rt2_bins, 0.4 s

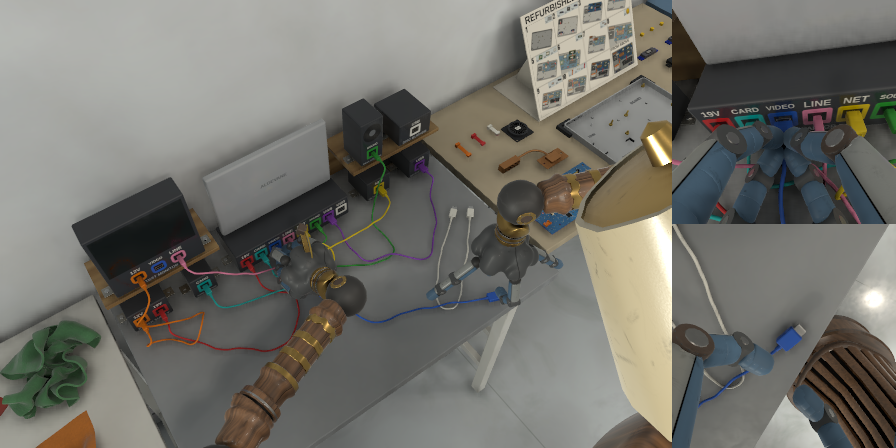R 475 -316 71, 0 0 -100, -94 34 0, 32, tips 0 -26 163, 146 0 158, 0 26 162, -146 0 158. L 829 16 46, 87 5 -49, 33 -79 51, 5, tips 0 12 179, 13 0 179, 0 -12 179, -13 0 179. Base. Camera 87 302 1184, 52 -31 -80, -56 -83 -5

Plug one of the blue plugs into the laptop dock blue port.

0 128 128 128 128 128 128 212 128 128 128 128 128 128 128 128 128 128 128 128 136 128 128 128 128 128 255 128 128 128 128 128 128 128 128 128 128 128 128 128 128 128
